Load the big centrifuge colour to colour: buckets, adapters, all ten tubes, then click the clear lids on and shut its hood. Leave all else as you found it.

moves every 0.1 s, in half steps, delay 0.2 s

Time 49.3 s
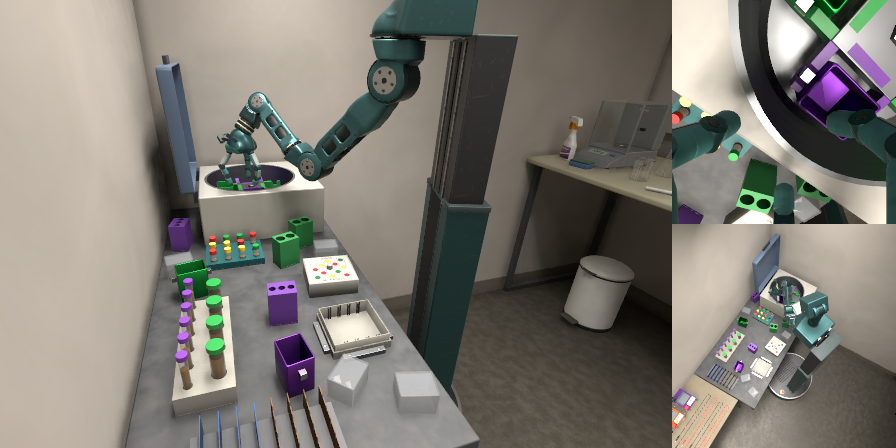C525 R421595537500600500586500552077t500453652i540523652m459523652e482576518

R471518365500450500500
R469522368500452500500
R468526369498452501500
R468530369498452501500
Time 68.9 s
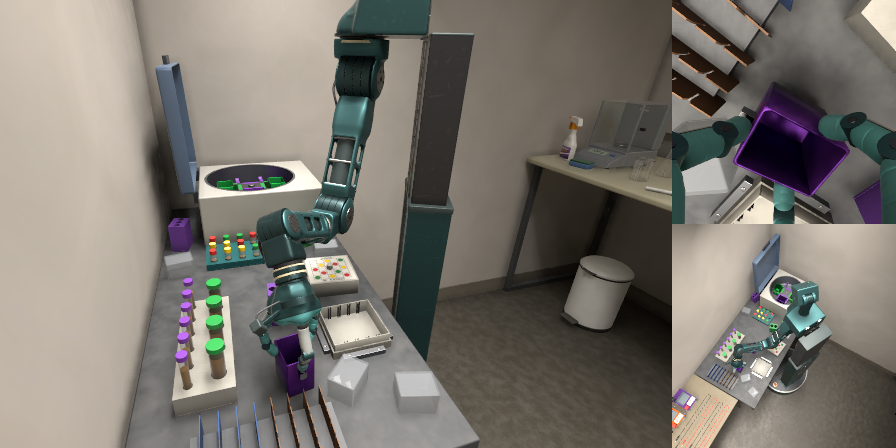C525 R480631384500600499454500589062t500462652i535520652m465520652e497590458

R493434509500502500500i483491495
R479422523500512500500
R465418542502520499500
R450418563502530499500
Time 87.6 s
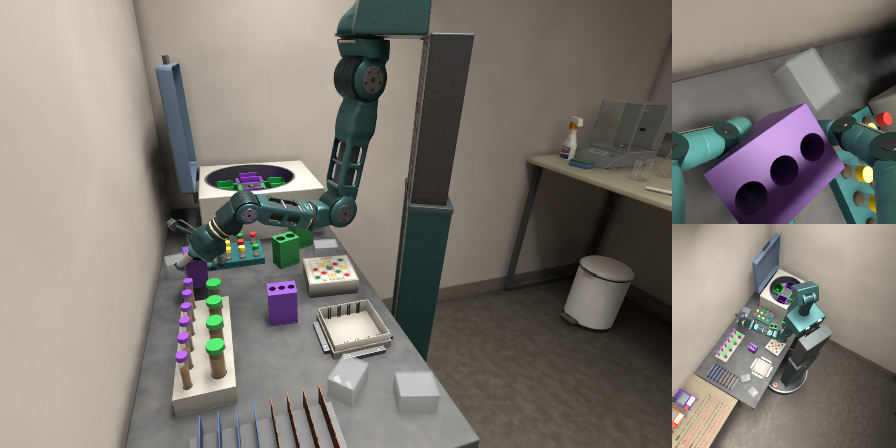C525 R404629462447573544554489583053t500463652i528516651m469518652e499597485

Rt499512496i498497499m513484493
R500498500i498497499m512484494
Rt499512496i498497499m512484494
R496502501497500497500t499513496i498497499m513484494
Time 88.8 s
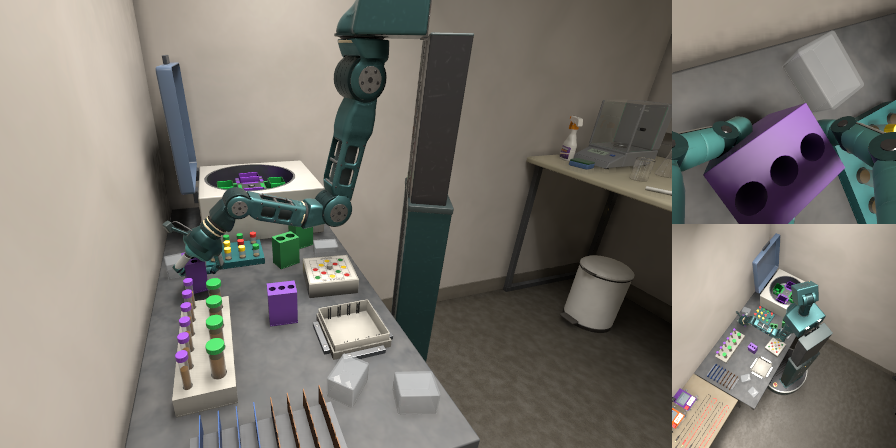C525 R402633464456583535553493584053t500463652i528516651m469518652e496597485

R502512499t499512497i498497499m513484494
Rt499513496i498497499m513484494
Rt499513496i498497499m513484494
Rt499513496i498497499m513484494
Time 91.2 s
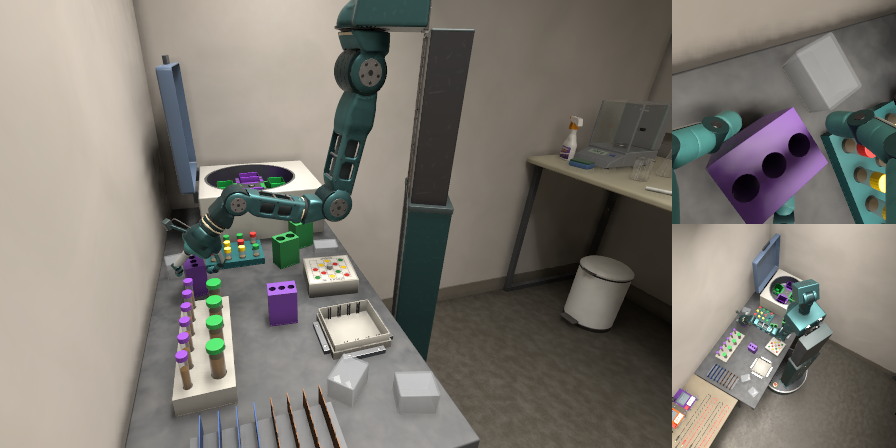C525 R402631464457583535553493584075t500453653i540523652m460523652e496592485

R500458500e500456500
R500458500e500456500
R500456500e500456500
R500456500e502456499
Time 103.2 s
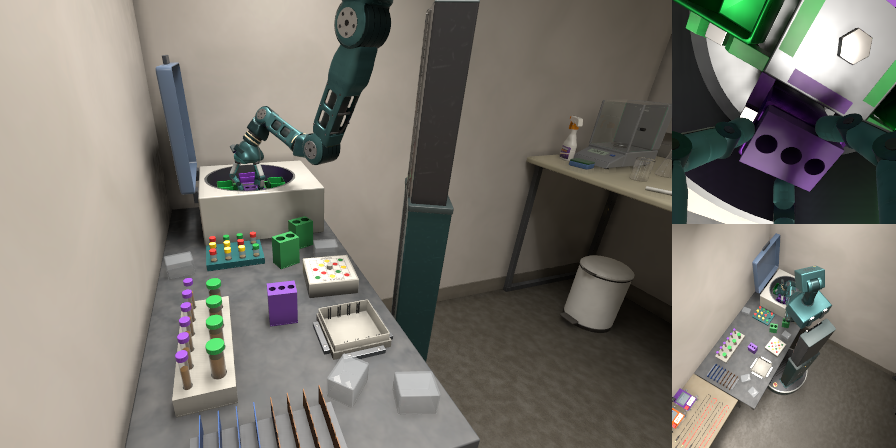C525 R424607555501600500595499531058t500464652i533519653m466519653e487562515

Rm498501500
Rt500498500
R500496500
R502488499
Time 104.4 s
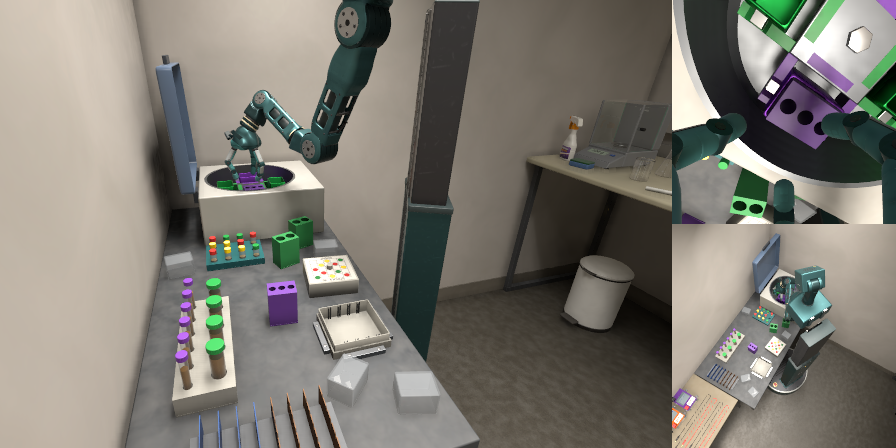C525 R423594548500600501590500543069t500457652i537521653m463521653e485561515

R488502378498440501500
R490508381497442499500
R490508394497450499500
R492506413498458501500
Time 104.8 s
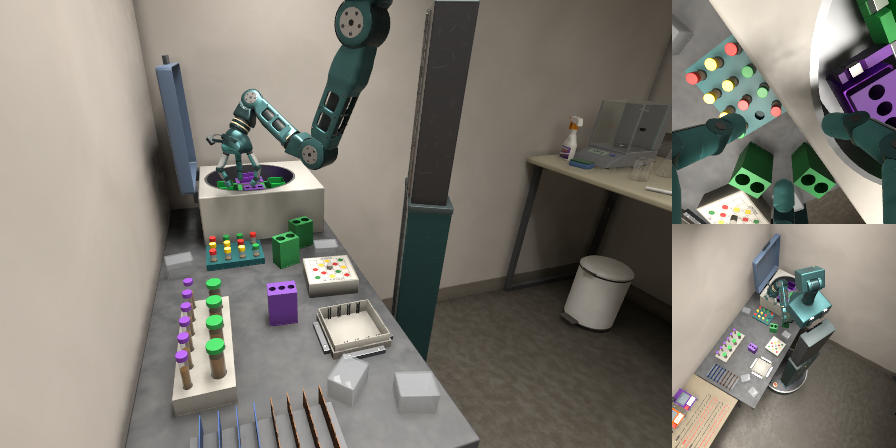C525 R421593524500600501567500574069t500457652i537521653m463521653e485563508

R494506431498466501500
R496504452498476501500
R498504468497486499500
R499502486500492500500
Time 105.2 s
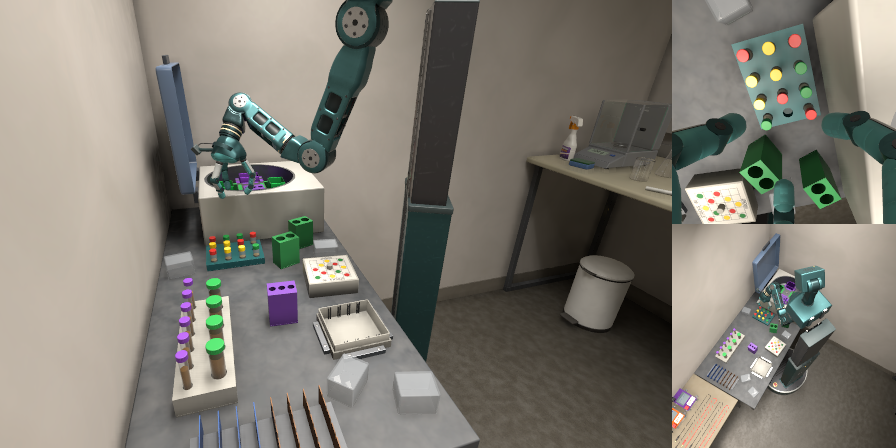C525 R420594507500600501543500590069t500457652i537521653m463521653e484564502

R499500496500498500500
hold
hold
hold
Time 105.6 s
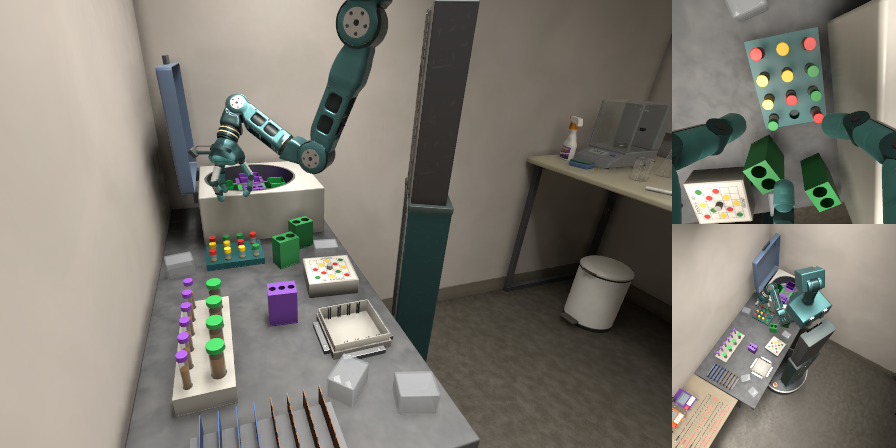C525 R420594504500600500539500592069t500457652i537521653m463521653e484564501

hold
B496500496
B488500487
B476501473
R507496502 B464502456
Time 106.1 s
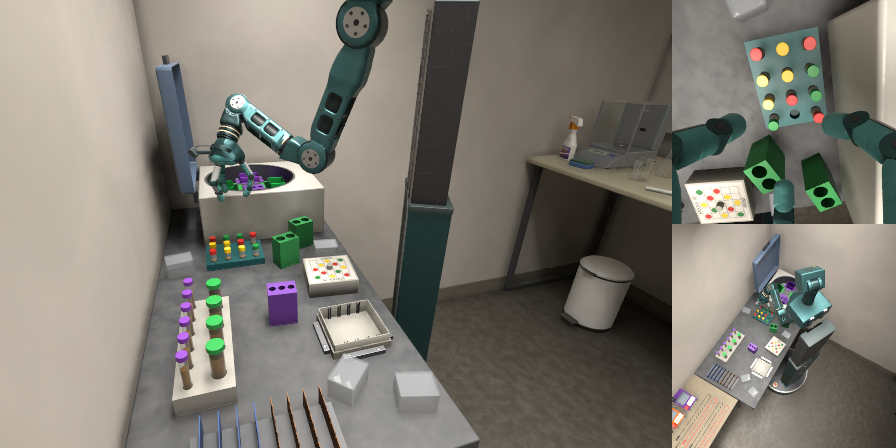C525 R420594504500600500539500592069t500457652i537521653m463521653e484564501

B454503442
B445504433
B438505427
R502500499 B433506423
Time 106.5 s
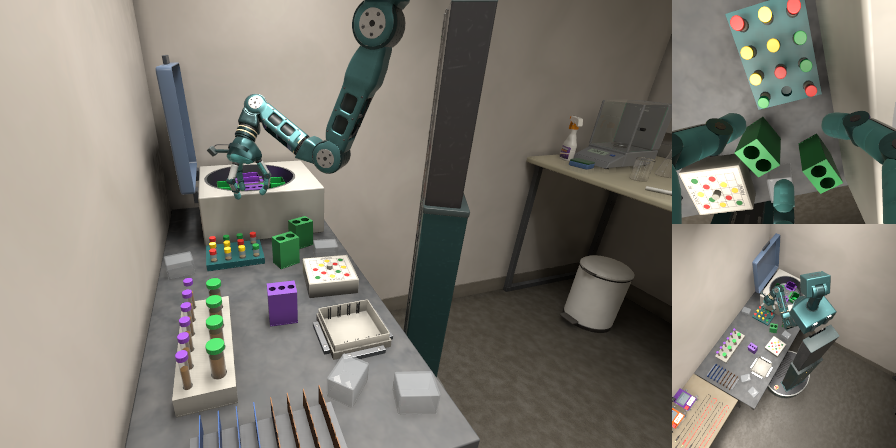C525 R434595512500600500547500588069t500457652i537521653m463521653e498564503

B431507421
B430507422
B431507426
B435506433
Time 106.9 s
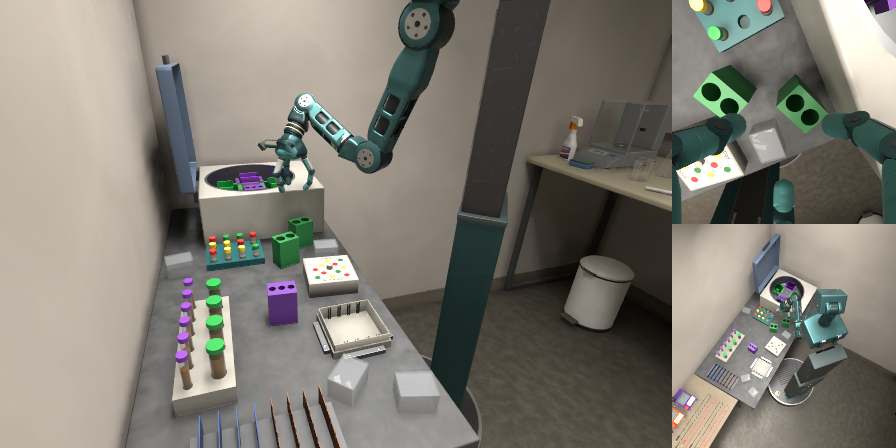C525 R468594526500600500564500577069t500457652i537521653m463521653e528564504

B441506439
B449505449
R494502500 B458504459
B468503472
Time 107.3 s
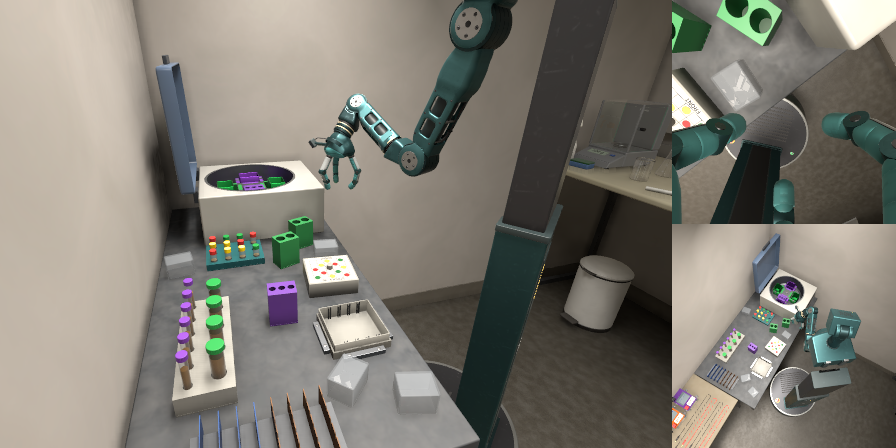C525 R508594532500600500580500560069t500457652i537521653m463521653e563564497

R492502501 B479503483
hold
B504502501
B517502499
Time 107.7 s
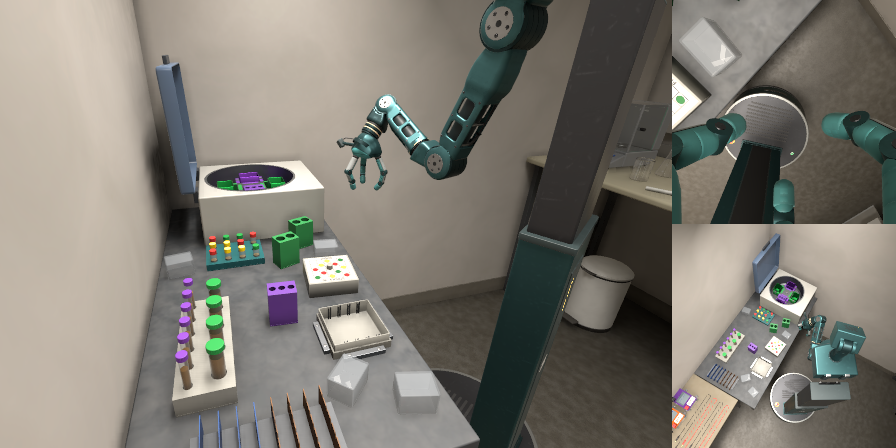C525 R522594531500600500584500554069t500457652i537521653m463521653e572564492

B528502493
B538501487
B547501485
B555500485
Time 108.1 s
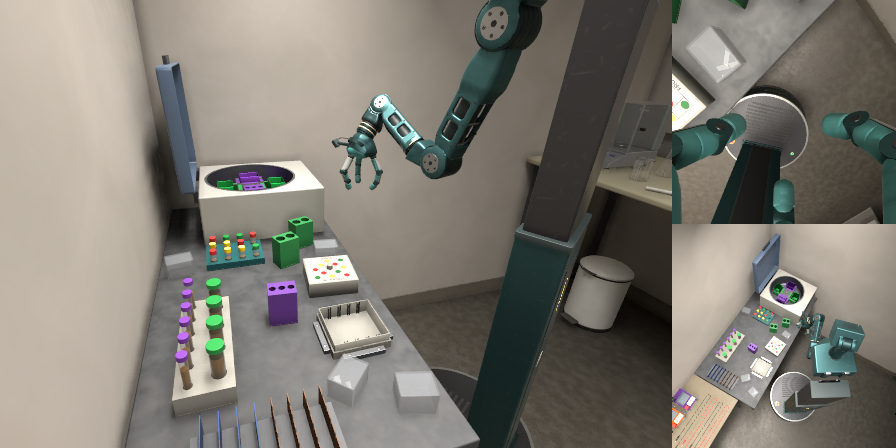C525 R516594532500600501583500556069t500457652i537521653m463521653e567564495

B561500486
B566499486
B569499487
B571498487
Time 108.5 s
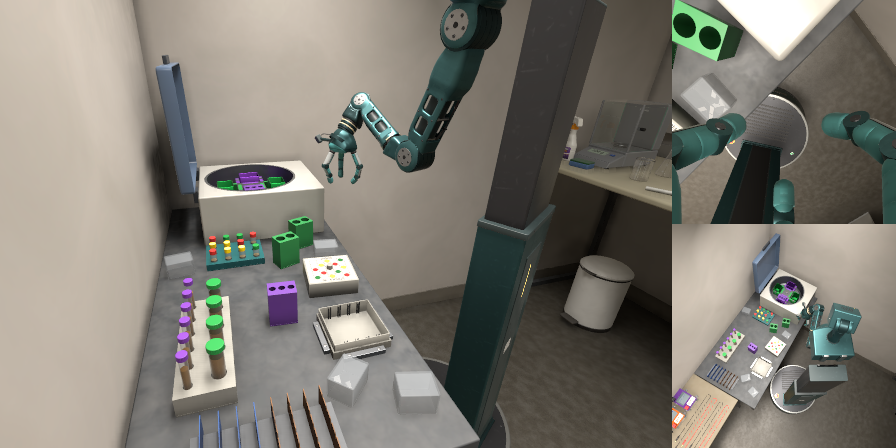C525 R500594548500600500584500554069t500457652i537521653m463521653e551564510

B569498489
B567498491
B562498493
B556498494
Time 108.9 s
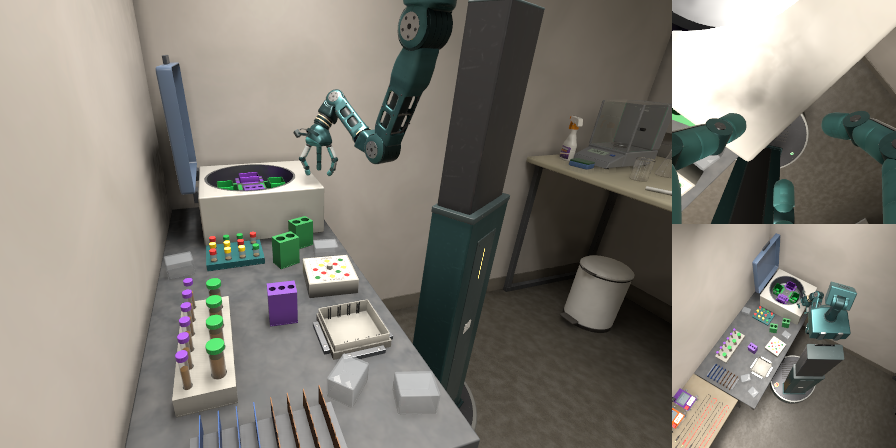C525 R477594572500600500585500553069t500457652i537521653m463521653e526564535

B548498496
B539498498
B528498499
B517498501
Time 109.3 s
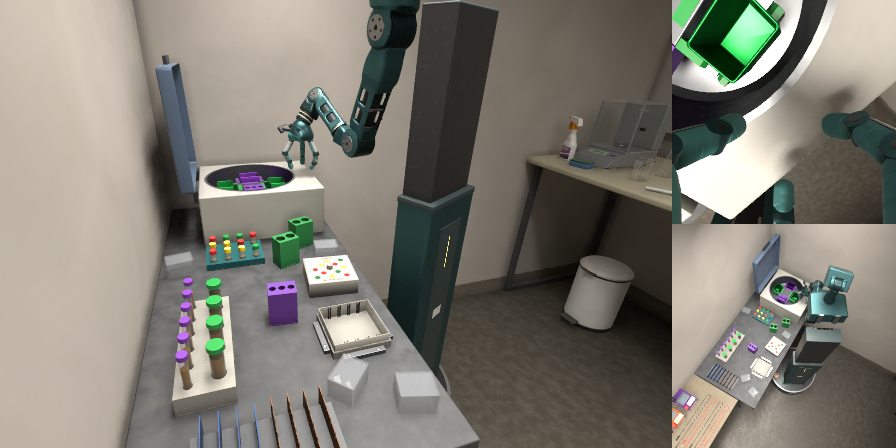C525 R462594589500600500586500551069t500457652i537521653m463521653e511564550

hold
hold
hold
hold
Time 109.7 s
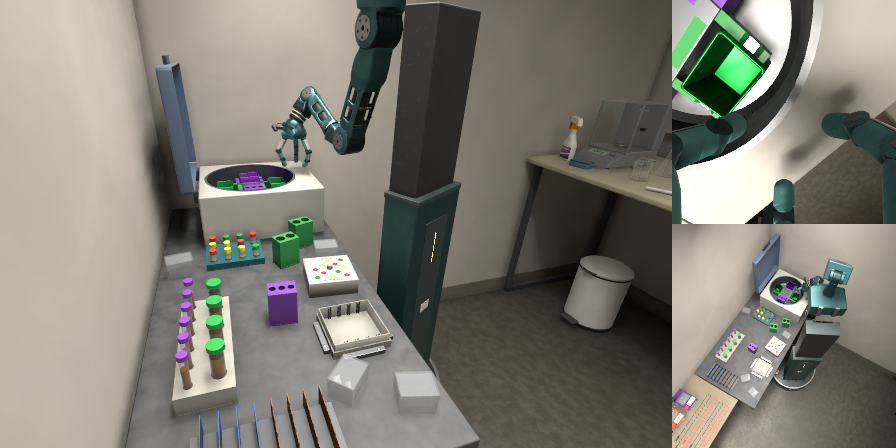C525 R458595594500600500586500551069t500457652i537521653m463521653e508564553

hold
hold
hold
hold
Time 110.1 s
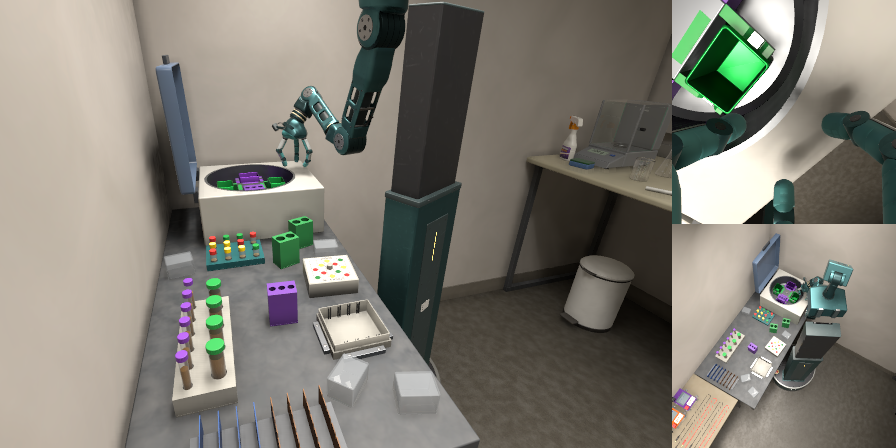C525 R458594592500600500586500551069t500457652i537521653m463521653e508564552

hold
R502486499 B500500500
R499474498501502502500
R492464490505504507500
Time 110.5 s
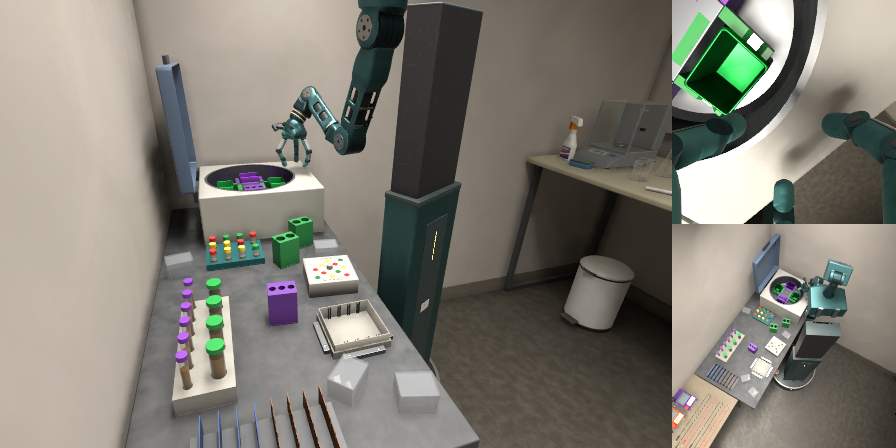C525 R458594592500600500586500551069t500457652i537521653m463521653e508564553

R489464477506502509500
R488474453506496509500
R490490431505486507500
R493510406503476503500
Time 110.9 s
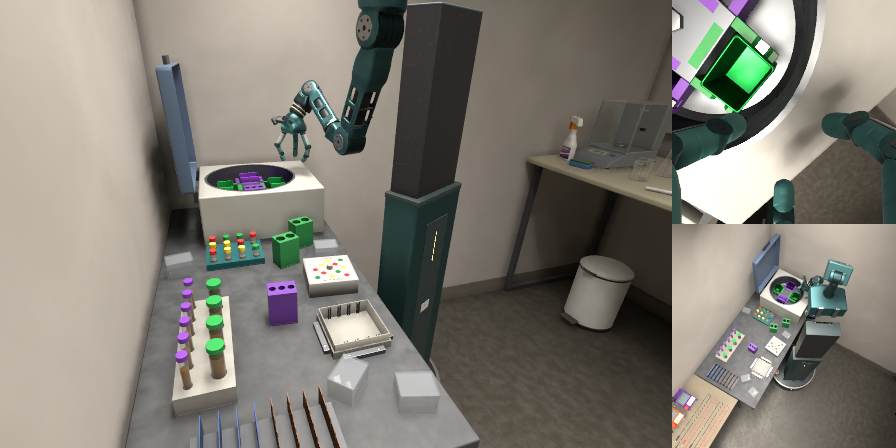C525 R457588590496600503587502550069t500457652i537521653m463521653e508564552

R495522388502466499500
R498528374499458498500
R501530366499452498500
R506530362499450496500
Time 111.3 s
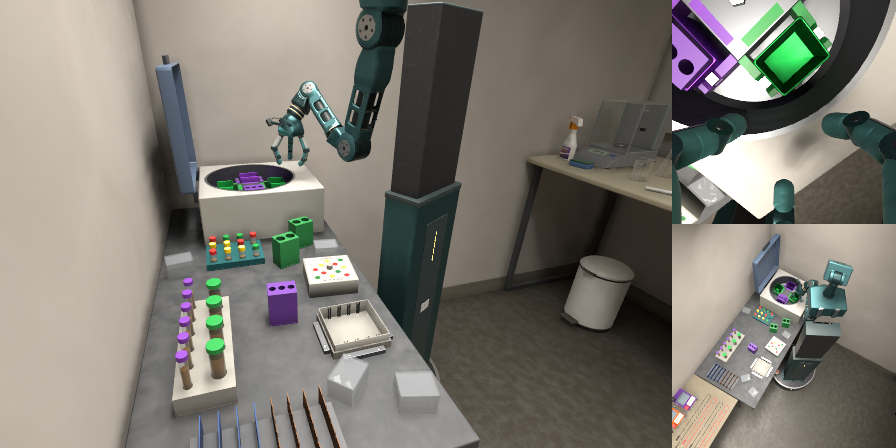C525 R456588572493600505578502563069t500457652i537521653m463521653e512567541

R510528361500446496500
R510528363500442494500
R510530363497440493500
R509536365497438493500
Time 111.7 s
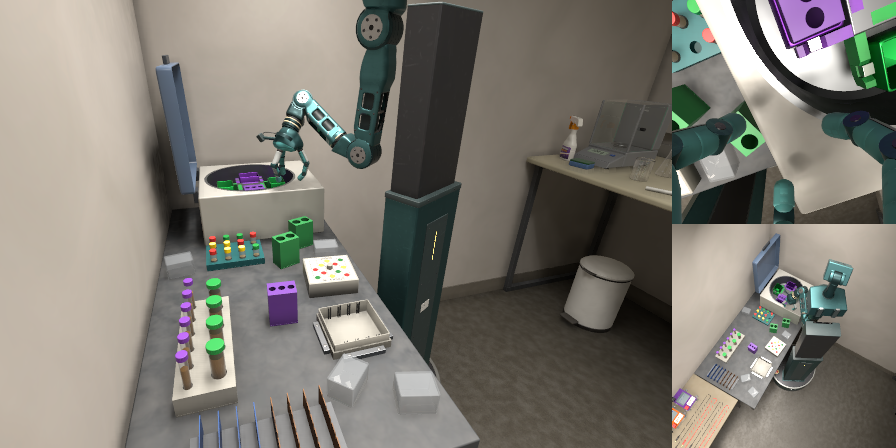C525 R457595541495600504546499589069t500457652i537521653m463521653e522569530

R509544370495440493500
R508556383496448495500
R507564403497458497500
R503568432497472499500
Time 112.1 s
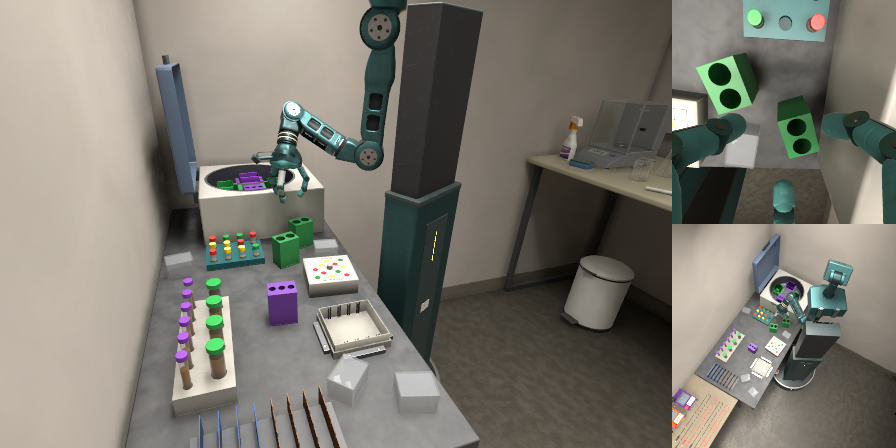C525 R459602516498600502510498600069t500457652i537521653m463521653e523569529

R501566459497482499500
R500556483
R498540494
R500520500
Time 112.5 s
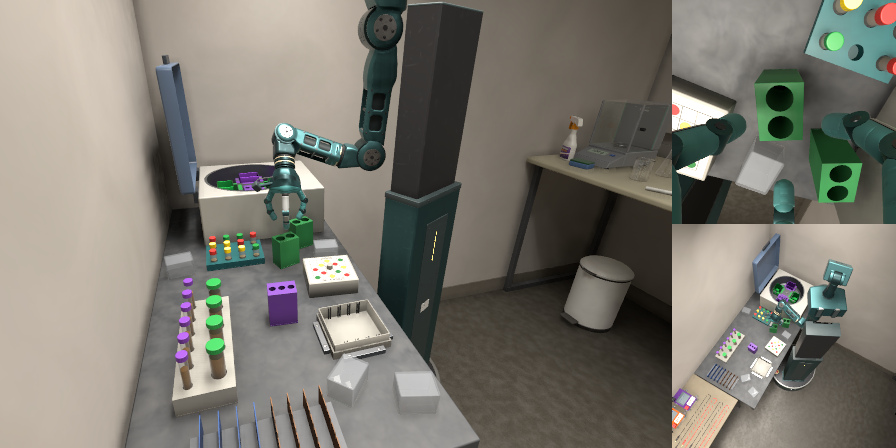C525 R461615501500600501487499599069t500457652i537521653m463521653e523569529

R500506500
hold
hold
R498506501
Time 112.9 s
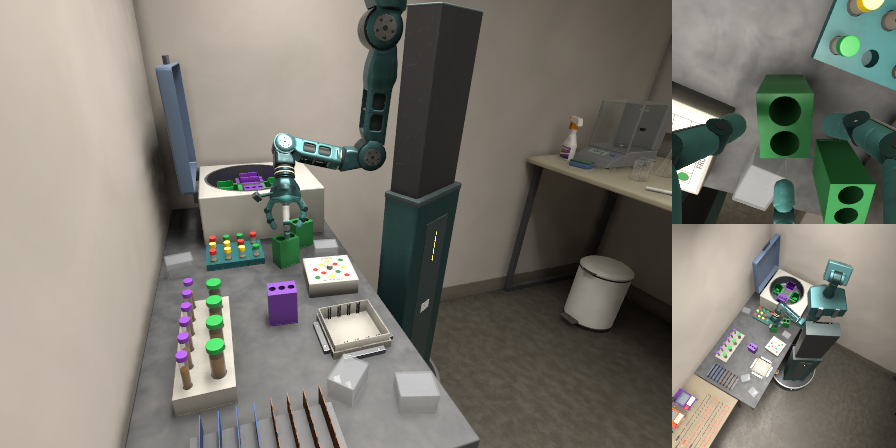C525 R461621500500600500486500599069t500457652i537521653m463521653e523569529

R498516501498500501500
R501526502
R501530502
R500528500
